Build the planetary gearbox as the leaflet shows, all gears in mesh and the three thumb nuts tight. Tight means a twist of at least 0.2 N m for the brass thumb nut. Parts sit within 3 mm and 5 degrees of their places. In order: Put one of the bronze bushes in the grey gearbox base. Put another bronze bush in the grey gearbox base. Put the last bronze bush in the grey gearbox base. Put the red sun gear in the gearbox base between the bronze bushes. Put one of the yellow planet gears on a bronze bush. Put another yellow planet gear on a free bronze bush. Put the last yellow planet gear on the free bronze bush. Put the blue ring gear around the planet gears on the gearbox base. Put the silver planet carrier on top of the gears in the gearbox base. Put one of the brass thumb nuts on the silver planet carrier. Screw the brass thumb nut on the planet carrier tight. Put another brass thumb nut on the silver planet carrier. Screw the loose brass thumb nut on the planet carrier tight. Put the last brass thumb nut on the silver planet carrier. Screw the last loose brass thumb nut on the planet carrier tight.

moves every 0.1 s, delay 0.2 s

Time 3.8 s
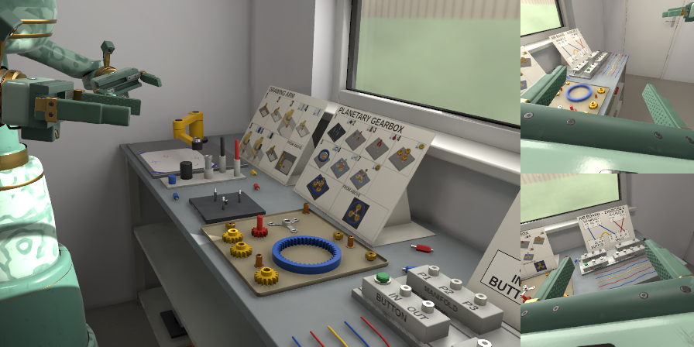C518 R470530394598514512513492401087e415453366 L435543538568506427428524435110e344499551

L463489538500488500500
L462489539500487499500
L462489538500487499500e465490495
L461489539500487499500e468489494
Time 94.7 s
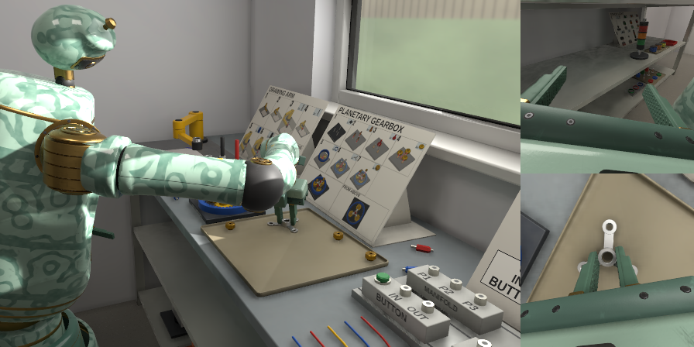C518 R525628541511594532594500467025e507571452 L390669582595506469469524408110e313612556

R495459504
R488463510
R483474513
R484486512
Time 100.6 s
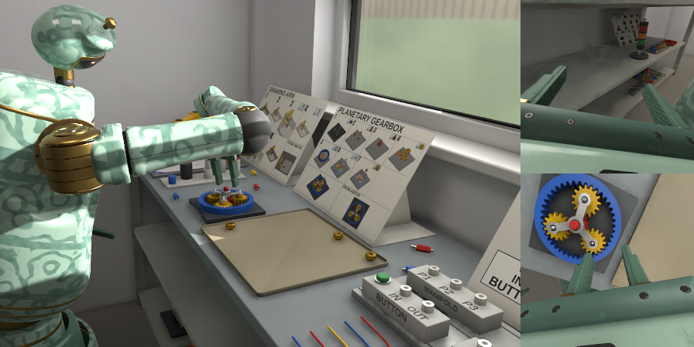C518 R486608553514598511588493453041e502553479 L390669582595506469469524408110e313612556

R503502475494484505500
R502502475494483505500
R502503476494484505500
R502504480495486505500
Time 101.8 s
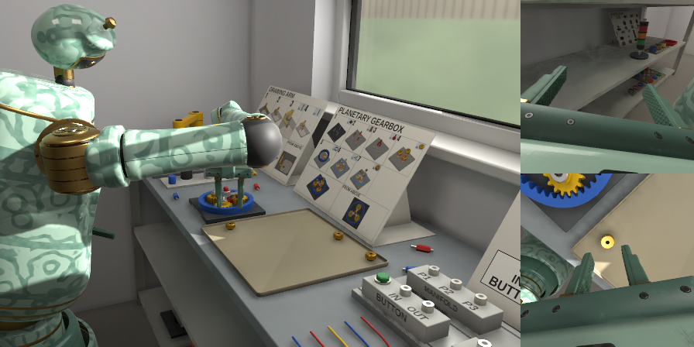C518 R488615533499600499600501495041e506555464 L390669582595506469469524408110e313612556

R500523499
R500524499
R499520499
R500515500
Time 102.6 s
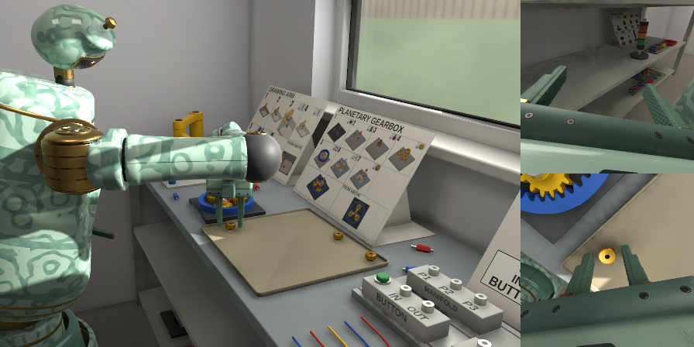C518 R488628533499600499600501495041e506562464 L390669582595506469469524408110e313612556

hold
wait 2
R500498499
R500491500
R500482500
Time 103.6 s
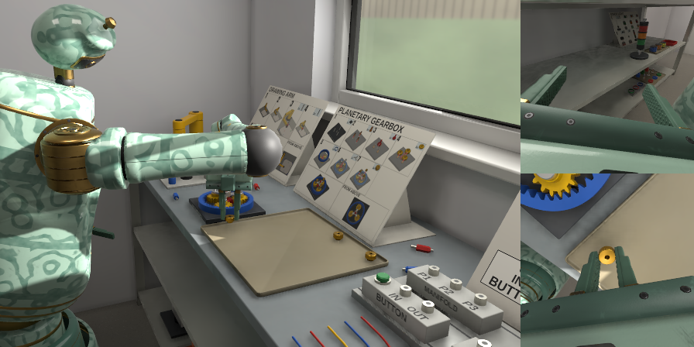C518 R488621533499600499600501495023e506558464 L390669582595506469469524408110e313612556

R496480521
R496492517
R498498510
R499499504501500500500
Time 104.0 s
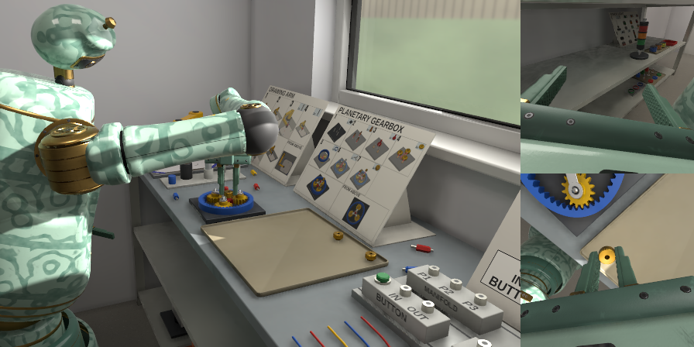C518 R487608539499600499600501495023e504550469 L390669582595506469469524408110e313612556

hold
hold
R499500502500492500500
R499500505500483500500
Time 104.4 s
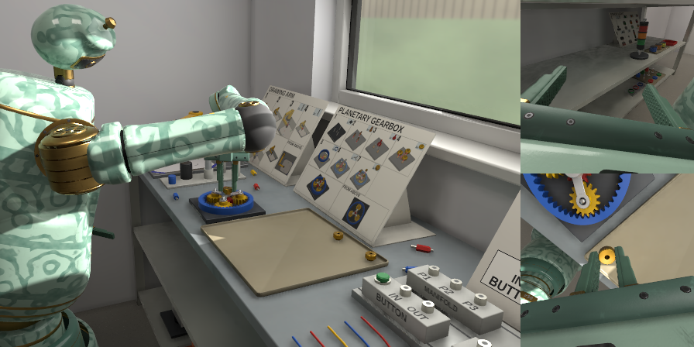C518 R486607542499600499600501495023e504550472 L390669582595506469469524408110e313612556

R498500508500471500500
R497499511500461500500
R497499513501455500500
R497499514501452501500e495497513
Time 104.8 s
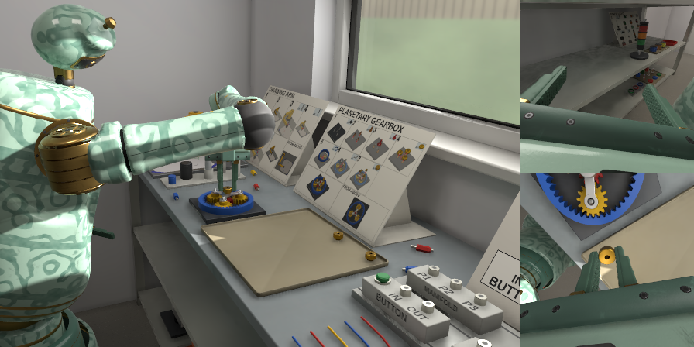C518 R486608543499600499599501512023e503549474 L390669582595506469469524408110e313612556

R497499514501452500500
R496500514500452500500
R497500514500451500500
R497500513501451500500
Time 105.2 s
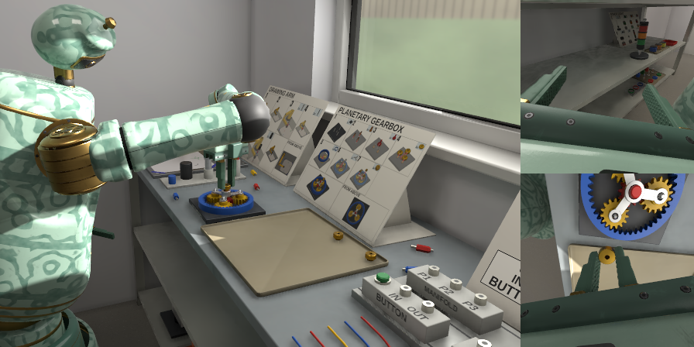C518 R485607550499600499565501576023e500547479 L390669582595506469469524408110e313612556

R497499512501451500500
R497500511501452500500
R497502511500456500500
R498505509500463500500
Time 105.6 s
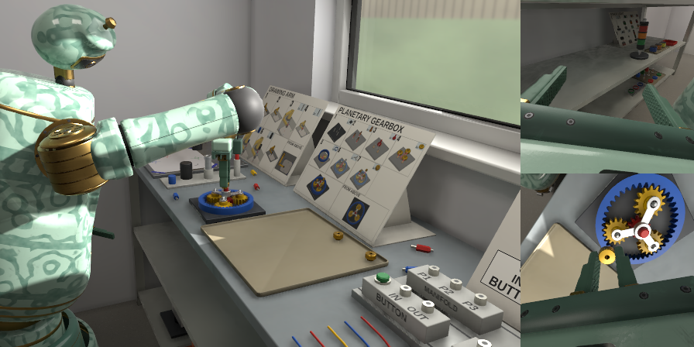C518 R484608555499600500500500600023e498544484 L390669582595506469469524408110e313612556

R498510507500477500500
R498513505
R499510503
hold
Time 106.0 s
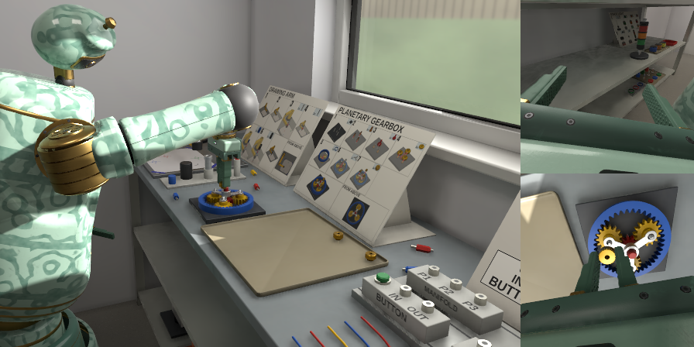C518 R483609559499600499453500588023e495544489 L390669582595506469469524408110e313612556

hold
R500499499
R500499499500499500500
R500500499500496500500
R500500499500492500500
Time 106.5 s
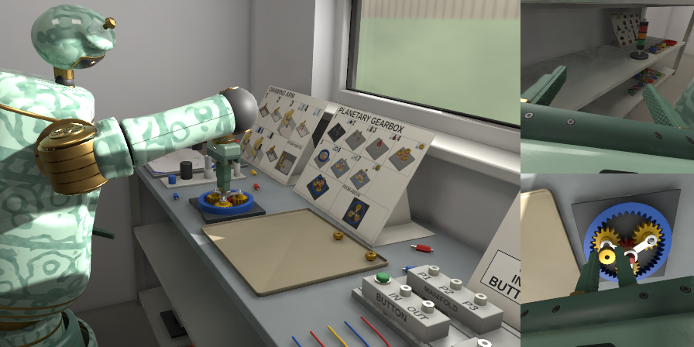C518 R482613560499600500450500587023e495546490 L390669582595506469469524408110e313612556

R500501499500487500500
R499501500500484500500
R499502500500482500500
R499502500500481500500
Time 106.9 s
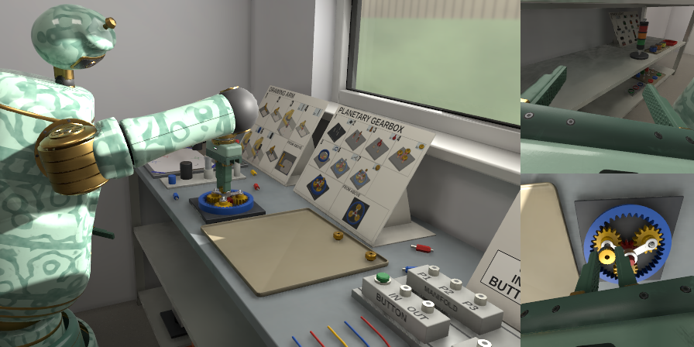C518 R482613560499600499441500580023e495546489 L390669582595506469469524408110e313612556

R500502499501483500500
R500501499501486500500
R500502499500491500500
R499504500500495500500
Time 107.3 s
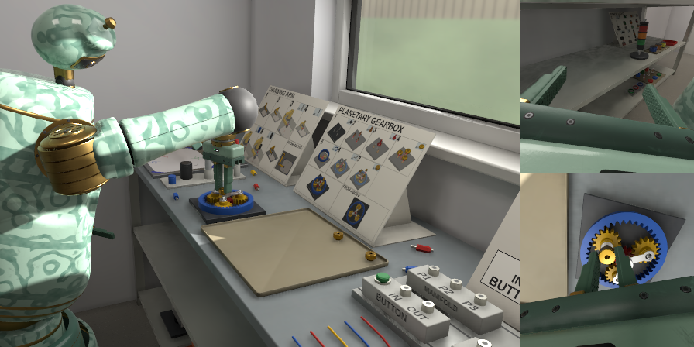C518 R482614560499600500422499562023e495545489 L390669582595506469469524408110e313612556

R499506500
R500506499
R500503499
hold
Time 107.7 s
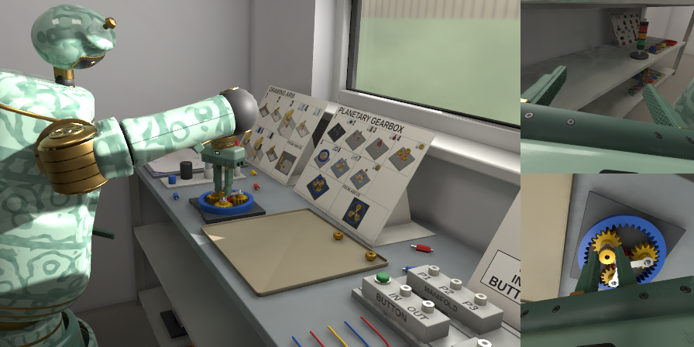C518 R482616560499600500417499555023e495546490 L390669582595506469469524408110e313612556

hold
R500501499499524500500e501506501
R500501499499549500500
R500501499500560500500
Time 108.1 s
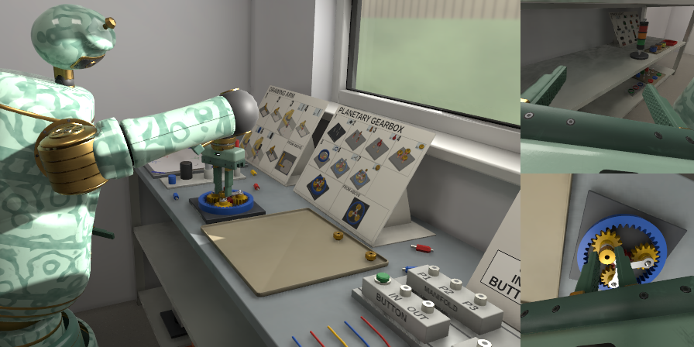C518 R482616560499600500418499557023e495547489 L390669582595506469469524408110e313612556

R500501499500561500500
R500501499500562500500
R500501499500562500500
R500501499500561500500
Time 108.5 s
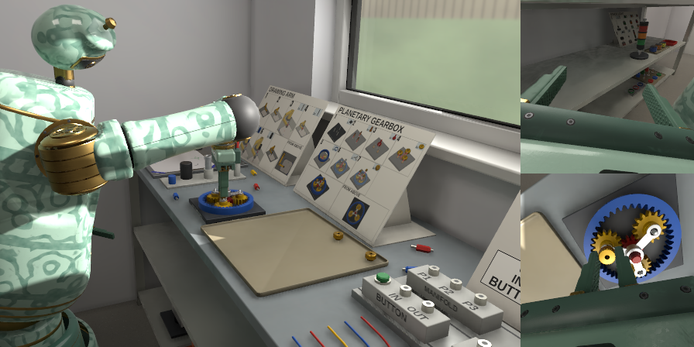C518 R482616560499600500488500599023e496549489 L390669582595506469469524408110e313612556

R500501499500561500500e502512499
R500501499500561500500
R500501499500562501500
R500501499500562501500
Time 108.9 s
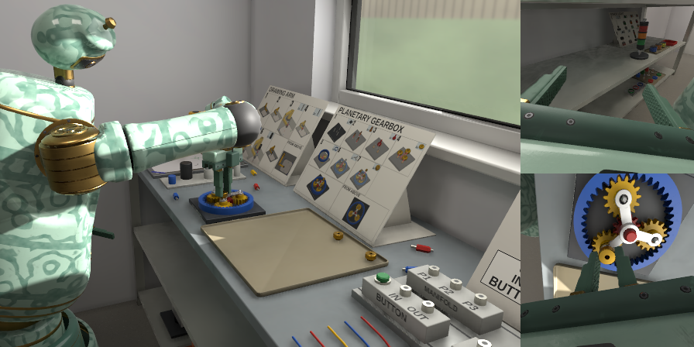C518 R482616560500600500560500580023e497552489 L390669582595506469469524408110e313612556

R500501499500561500500
R500501499499561500500
R500501499499561500500
R500501499500562500500e501515500
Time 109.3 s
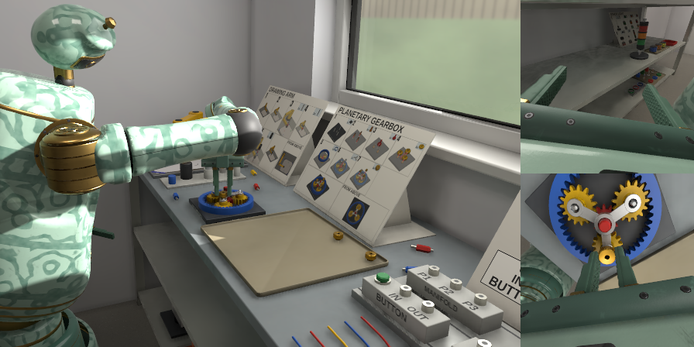C518 R482616560499600500600501495023e497556488 L390669582595506469469524408110e313612556

R500501499500562500500
R501501499500561500500
R501501499500561500500
R501501499500562500500
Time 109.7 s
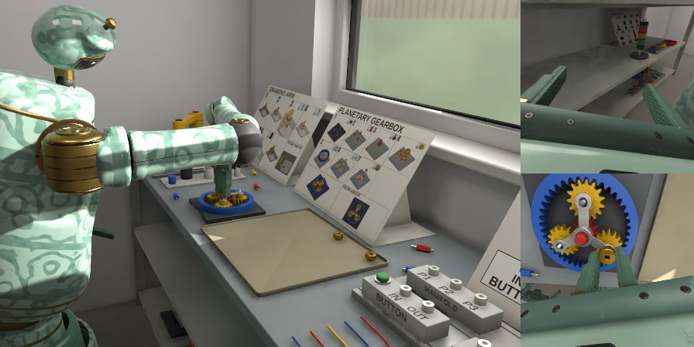C518 R482616560499600500560500420023e497561489 L390669582595506469469524408110e313612556

R501501499500562501500
R501501499500562501500
R501501499499562500500e497517502
R501501499499561500500e497512502
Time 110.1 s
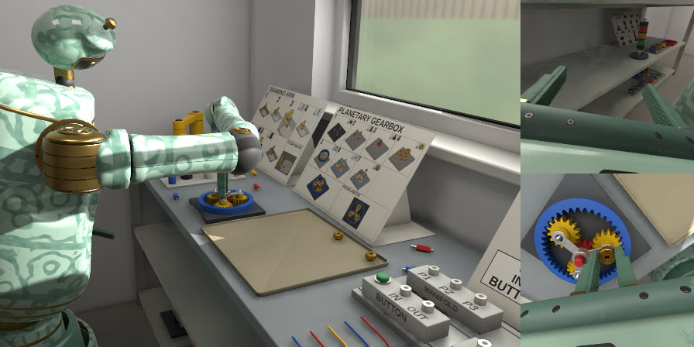C518 R482617560499600500488500401023e497566489 L390669582595506469469524408110e313612556

R501501499499561500500e499506500
R501501499500561500500e500503500
R500501498499558500500
R500501498499538500500
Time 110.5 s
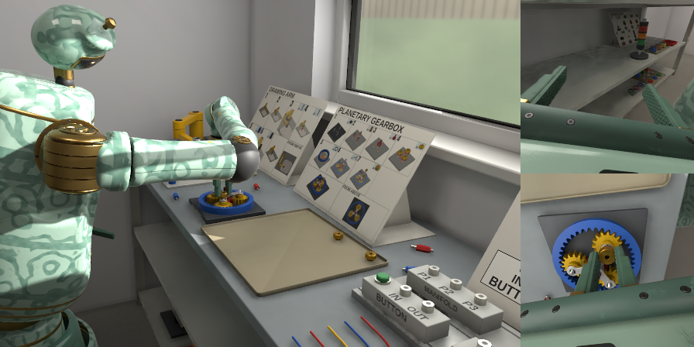C518 R482617560499600500411499455023e496571489 L390669582595506469469524408110e313612556

hold
R500501498500503500500
hold
hold
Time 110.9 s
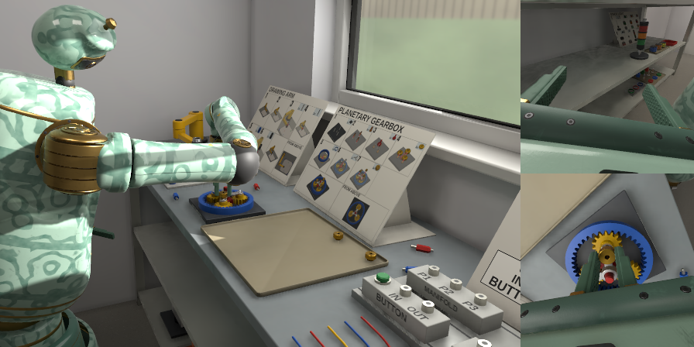C518 R482617560499600500400499497023e496572489 L390669582595506469469524408110e313612556

R500501498499500500515
R500501498499500500510
hold
hold
R500499500500496500500
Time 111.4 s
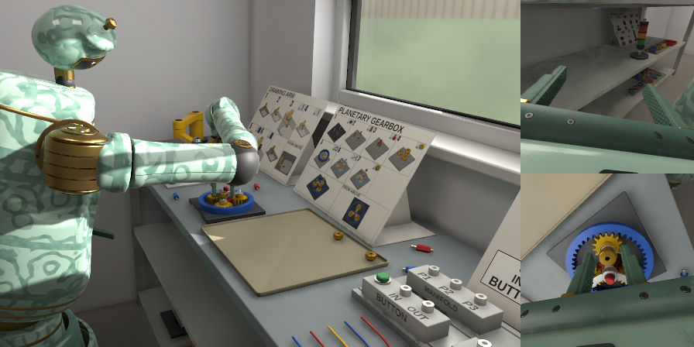C518 R482617559499600500400499497033e496573489 L390669582595506469469524408110e313612556

R500499500500476500500
R500499500501454500500
R500499500501443500500
R500499500500440500500
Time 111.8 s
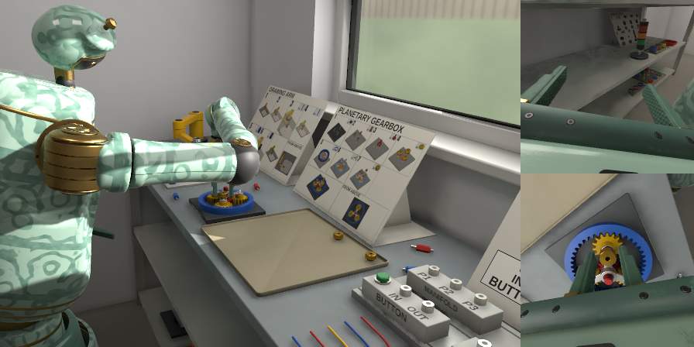C518 R482617560499600499401499483033e496571489 L390669582595506469469524408110e313612556

R499499500500440500500
R499499500500440500500
R500499500500440500500
R500499500500439500500
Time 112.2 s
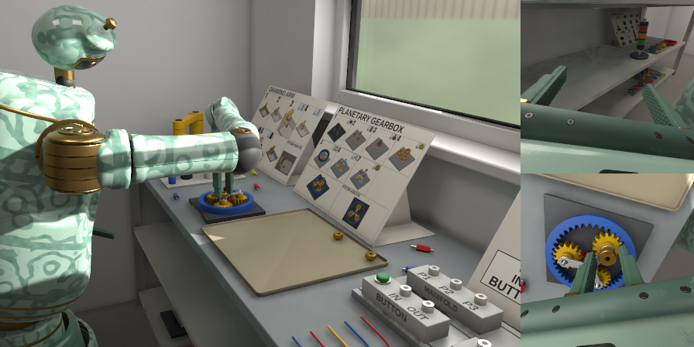C518 R482617560499600500439499421033e497565489 L390669582595506469469524408110e313612556

R500499500500440500500
R500499500500440500500e500492500
R500500500500440500500
R500500500500439500500
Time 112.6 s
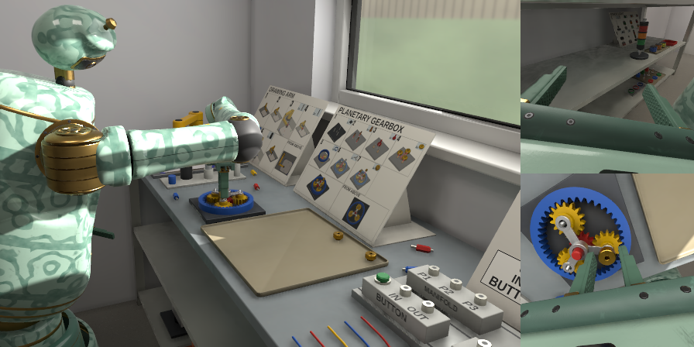C518 R482617560499600500531500405033e497559489 L390669582595506469469524408110e313612556

R499499499500439500500
R499499499501439500500
R500499500500440501500
R500499500500440501500
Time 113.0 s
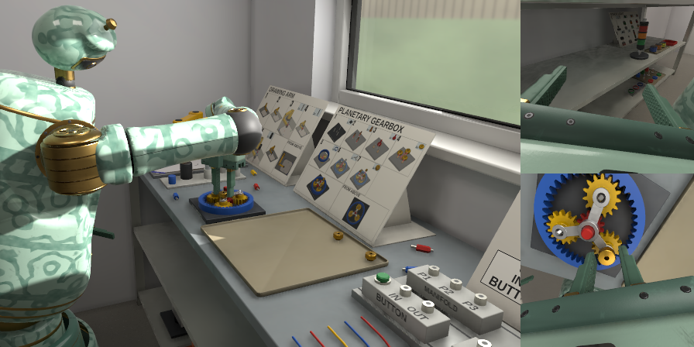C518 R482617560500600499593500463033e497555489 L390669582595506469469524408110e313612556

R499500500500440500500
R500499499501440500500
R500499500501439500500
R500499500500439500500
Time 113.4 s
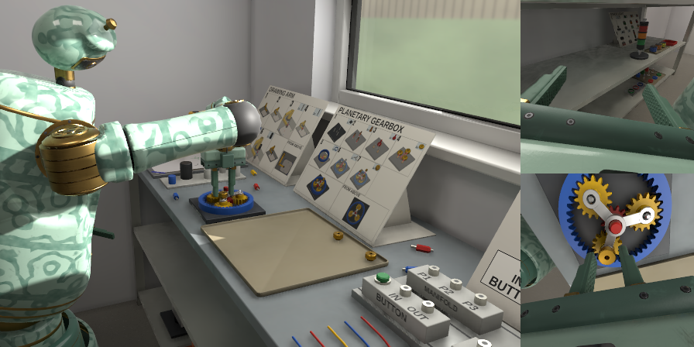C518 R482617560499600499588501547033e496551489 L390669582595506469469524408110e313612556

R499500500500440500500
R500500500500440500500
R500499499500440500500e499497500
R500499499500443500500
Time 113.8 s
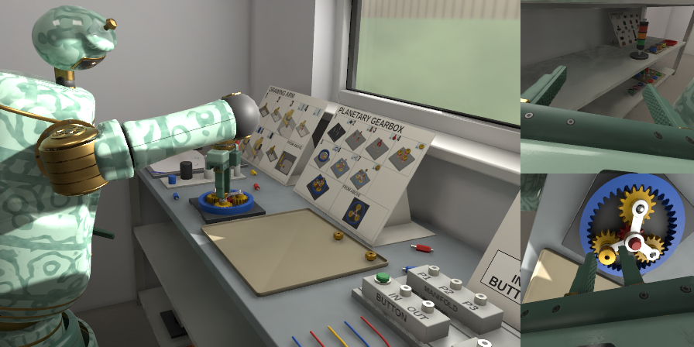C518 R482617560499600500520500598033e496548490 L390669582595506469469524408110e313612556

R500500500500464500500
R500500500500486500500
hold
hold
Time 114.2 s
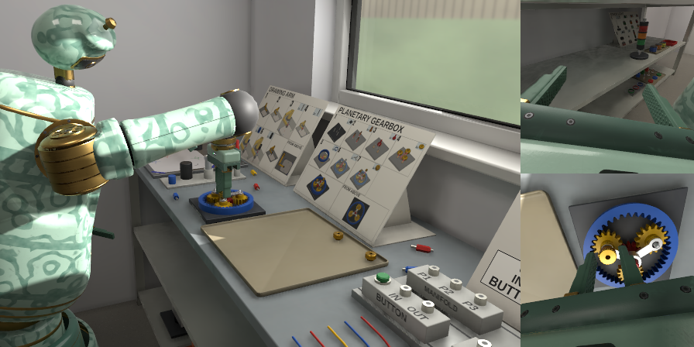C518 R482617560499600500449500586033e495547490 L390669582595506469469524408110e313612556

R499499500500500500467
hold
hold
hold
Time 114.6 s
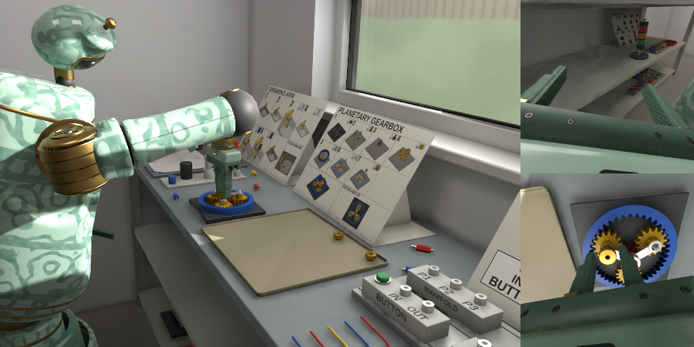C518 R482617560499600500447500585031e495547490 L390669582595506469469524408110e313612556

R500500499500504500500
R500500499500525500500
R500500499500547500500
R500500500500558500500
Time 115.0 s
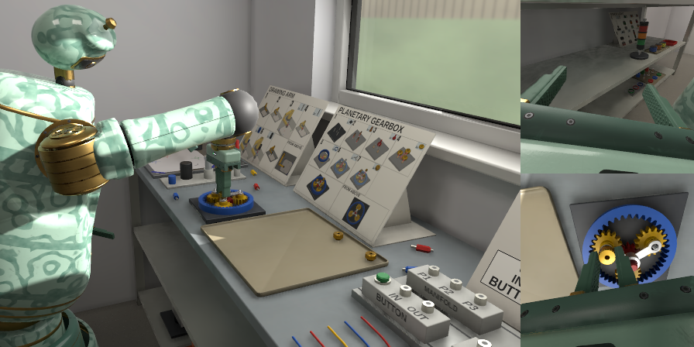C518 R482617560499600500449500586023e495547490 L390669582595506469469524408110e313612556

R500500500500560500500
R500499500500560500500
R500499499500560500500
R500499499500561500500e502509500
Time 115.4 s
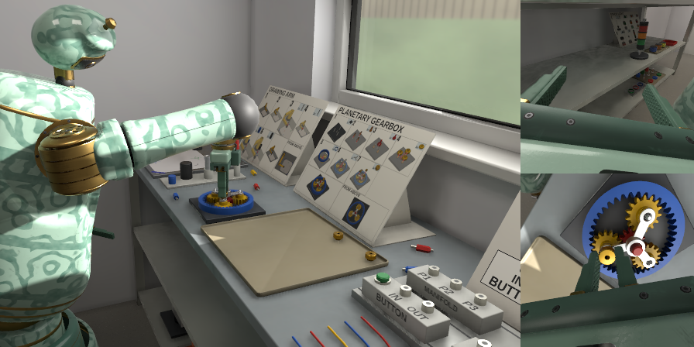C518 R482617560499600500521500598023e496549489 L390669582595506469469524408110e313612556

R500499500500560500500
R500499500500560500500
R500499500500561500500
R500499500500561500500
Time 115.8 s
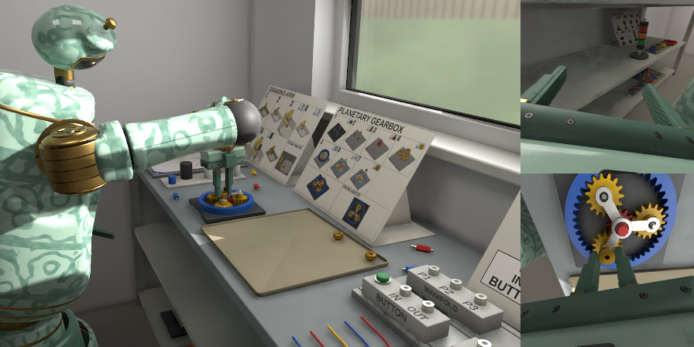C518 R482617560499600500588501547023e497552489 L390669582595506469469524408110e313612556

R500499500500560500500
R500499500500560500500
R500499499500560500500e501513499
R500499499500561500500
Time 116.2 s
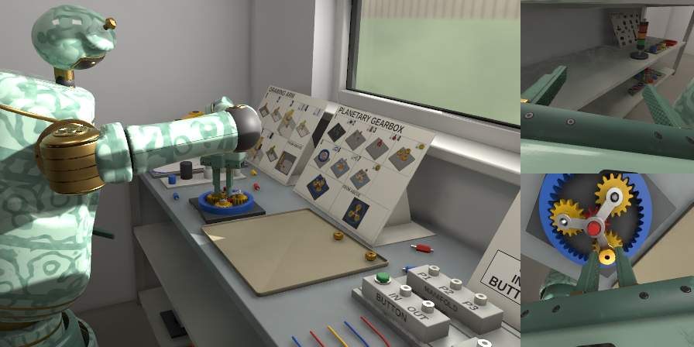C518 R482617560499600500593500462023e497555489 L390669582595506469469524408110e313612556

R500499499500561500500
R500499500500561500500
R500499499500560500500
R500499499500560500500
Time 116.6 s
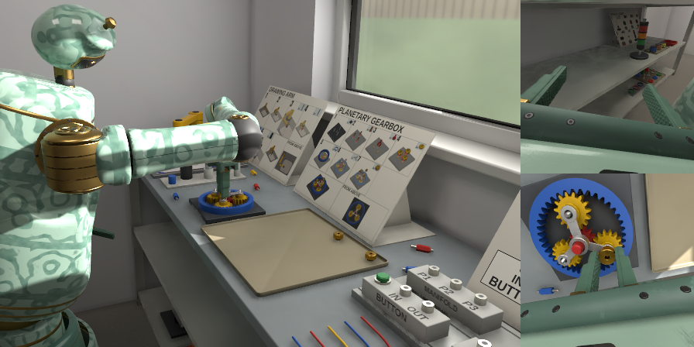C518 R482617560499600500530500405023e497560489 L390669582595506469469524408110e313612556

R500499499500560500500
R500499499500560500500
R500499499500561500500
R500499499500561500500e498517501
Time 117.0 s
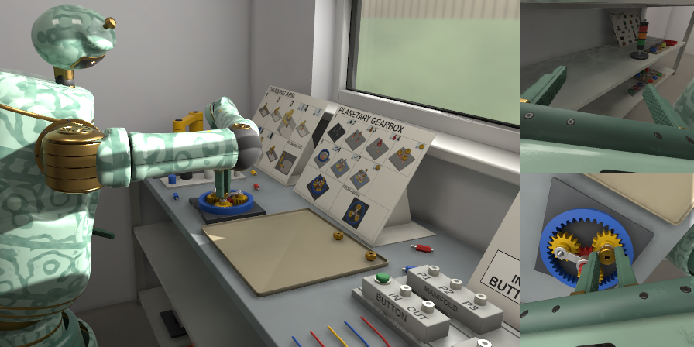C518 R482617560499600500447500415023e497565489 L390669582595506469469523408110e313612556

R500499499500557500500
R500499499500536501500
R500499499500514501500
hold
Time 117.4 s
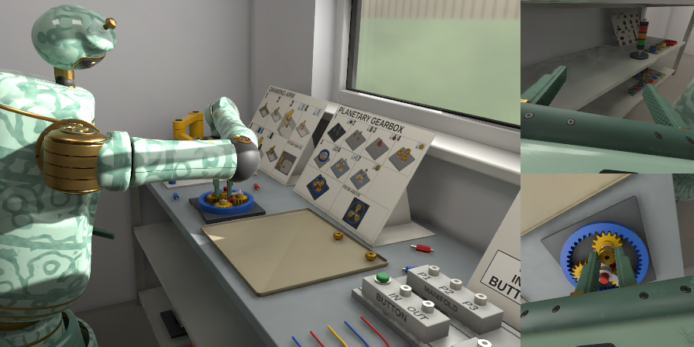C518 R482617560500600500401500485023e496571489 L390669582595506469469523408110e313612556

hold
R500499499500499500514
R500499499500499500511
hold
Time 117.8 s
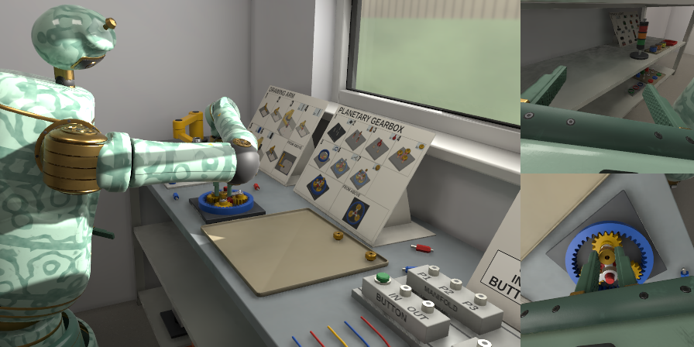C518 R482617560499600500400499498023e496572489 L390669582595506469469524408110e313612556

hold
R500500500500496500500
R500500500500475500500
R500500500500453500500
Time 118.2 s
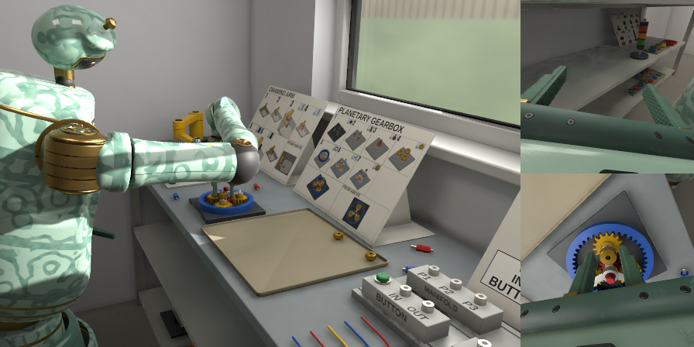C518 R482617560499600500400499498034e496572489 L390669582595506469469524408110e313612556

R499499499500442500500
R499499499500440500500
R499499500500440500500
R500499500501439500500
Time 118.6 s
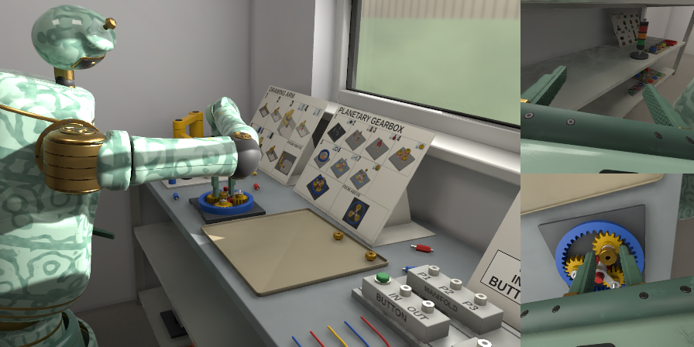C518 R482617560499600500416499445034e497568489 L390669582595506469469524408110e313612556

R500499500501440500500
R500499500500440500500
R500499500500439500500e500491501
R500499500500439500500
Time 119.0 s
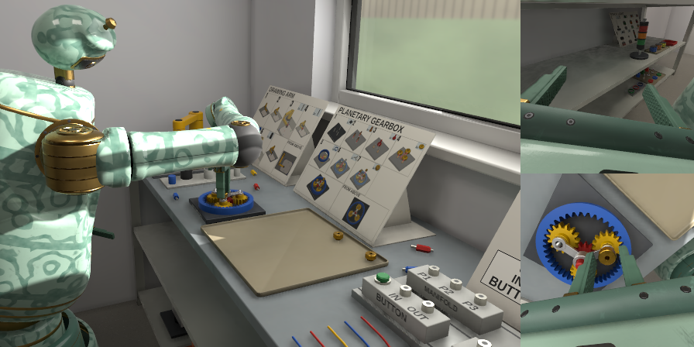C518 R482617560499600500477500403034e497562489 L390669582595506469469524408110e313612556

R500500499501440500500
R499499500501440500500
R499499500500439500500
R500499500500440500500
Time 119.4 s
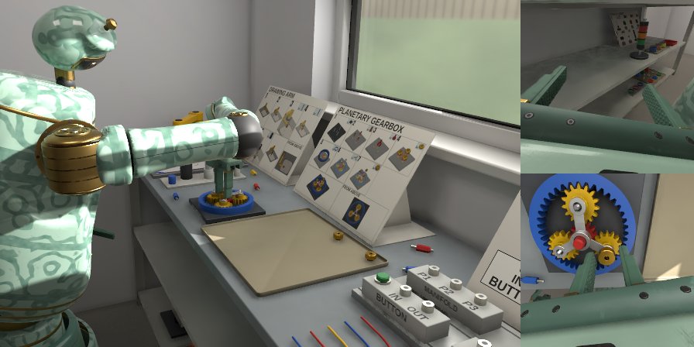C518 R482617560499600500568500427034e497557489 L390669582595506469469524408110e313612556

R500499500500440500500
R500499500500440500500
R500499500501440500500
R500500499500440500500
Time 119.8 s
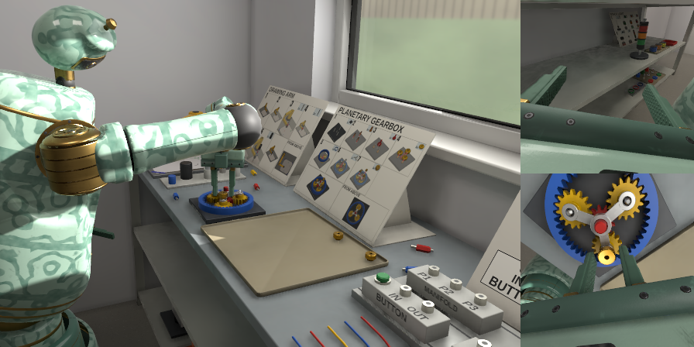C518 R482617560499600499600501506034e497553489 L390669582595506469469524408110e313612556

R500500499500439500500
R499499500500439500500
R499499500500440500500e499497500
R500499500500440500500
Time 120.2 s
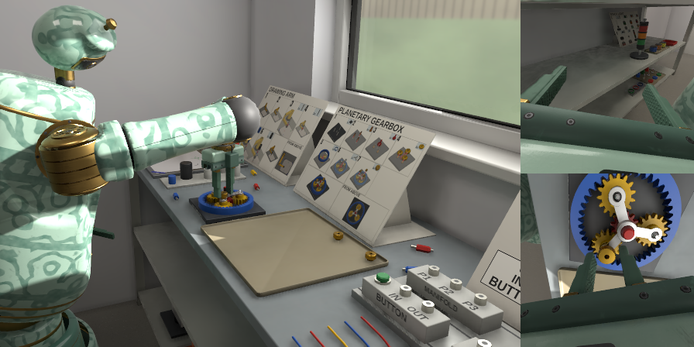C518 R482617560500600500560500580034e496549489 L390669582595506469469524408110e313612556

R500499500500439500500
R500499500500443500500
R500500499500464500500
R500500499500486500500
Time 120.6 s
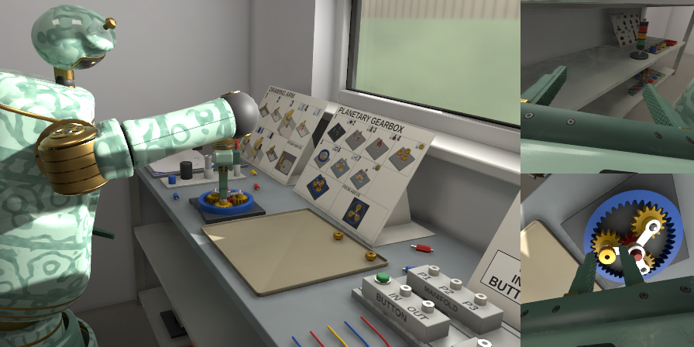C518 R482617560499600500488500599034e495547490 L390669582595506469469524408110e313612556

hold
hold
R499499500500501500467
hold
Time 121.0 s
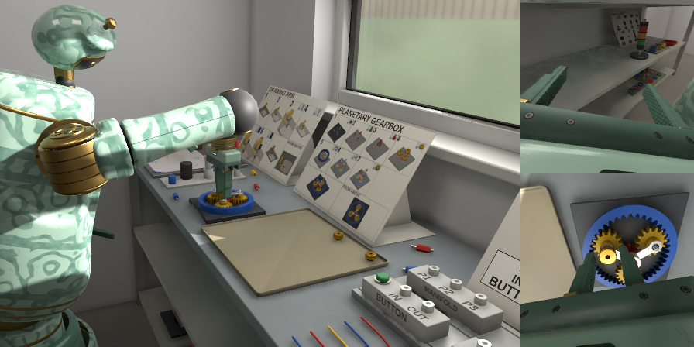C518 R482617560499600500447500585034e495546490 L390669582595506469469524408110e313612556

hold
hold
R500500500500504500500
R500500500500524500500
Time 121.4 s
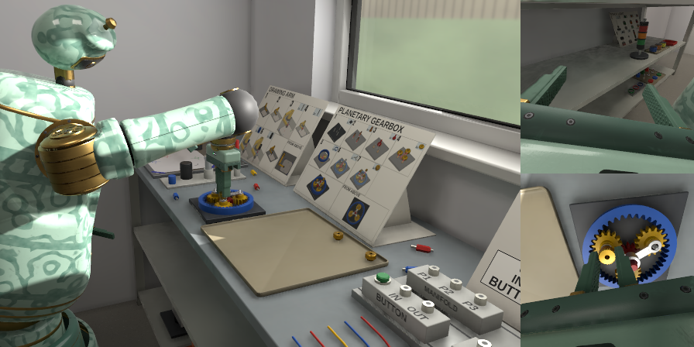C518 R482617560499600500447500585023e495546490 L390669582595506469469524408110e313612556

R500500500500546500500
R500500499500558500500
R500499499500560500500
R500499500500560501500
